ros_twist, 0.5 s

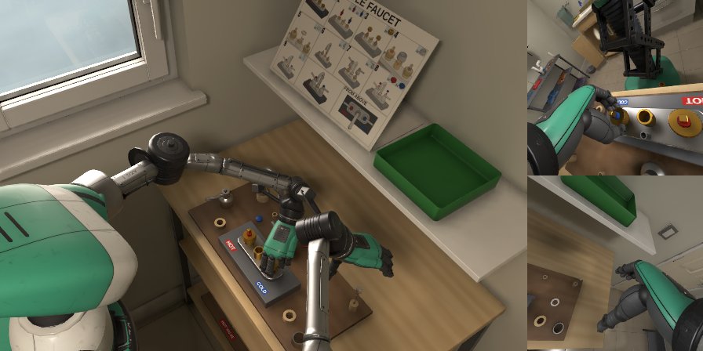R 570 27 327, 0 0 -100, 100 0 0, 96, tips 15 -12 123, 21 106 124, 4 106 125, -13 107 122, -28 104 102. L 474 240 86, -1 0 -100, 67 74 -1, 29, tips 16 -26 124, 23 -71 125, 6 -68 125, -10 -43 56, -22 -42 51. Base. Camera 195 -479 1237, 22 65 -73, 95 -31 2

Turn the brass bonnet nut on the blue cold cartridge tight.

right_twist: {linear: {x: 0.000, y: 0.000, z: 0.000}, angular: {x: 0.00, y: 0.00, z: 0.00}}
right_gripper: {position: 0.096}
right_thumb: {thumb_x: 0.000, thumb_y: 0.000, thumb_z: 0.000}
right_index: {index_x: 0.000, index_y: 0.000, index_z: 0.000}
right_middle: {middle_x: 0.000, middle_y: 0.000, middle_z: 0.000}
right_ring: {ring_x: 0.000, ring_y: 0.000, ring_z: 0.000}
right_little: {little_x: 0.000, little_y: 0.000, little_z: 0.000}
left_twist: {linear: {x: 0.001, y: -0.001, z: 0.014}, angular: {x: 0.00, y: 0.00, z: 0.00}}
left_gripper: {position: 0.033}
left_thumb: {thumb_x: 0.011, thumb_y: 0.080, thumb_z: 0.032}
left_index: {index_x: 0.004, index_y: -0.045, index_z: 0.012}
left_middle: {middle_x: -0.001, middle_y: -0.032, middle_z: 0.011}
left_ring: {ring_x: 0.000, ring_y: 0.000, ring_z: 0.000}
left_little: {little_x: 0.000, little_y: 0.000, little_z: 0.000}
cmd_vel: {linear: {x: 0.000, y: 0.000}, angular: {z: 0.000}}
